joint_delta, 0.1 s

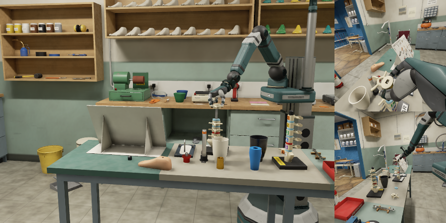R joints -34 37 106 -17 63, 588 403 265, 10 71 -70, 98 -19 -6, 23, tips 15 20 125, 16 72 126, 6 44 66. Torso joints 716. Base. Camera 1043 2078 546, -11 -98 -18, -99 11 0

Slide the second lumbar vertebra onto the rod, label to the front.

R501531499467502485t500505499i501495498m500500500 B500500500
